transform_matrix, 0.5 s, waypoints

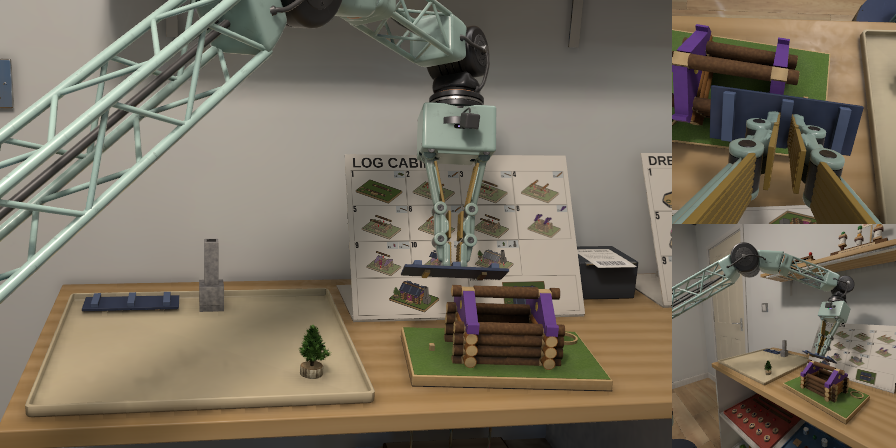R 599 -700 968, -43 9 -90, 16 99 2, 11. Base. Camera -664 -278 1355, 95 -17 -25, -17 -98 3
matrix: -0.890 0.162 -0.426 0.599 0.138 0.987 0.087 -0.700 0.435 0.019 -0.900 0.968; gripper: 0.011
base: 0.000 0.000 0.000

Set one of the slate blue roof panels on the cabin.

matrix: -0.857 0.168 -0.488 0.575 0.145 0.986 0.086 -0.764 0.495 0.003 -0.869 0.958; gripper: 0.006
base: 0.000 -0.001 0.000
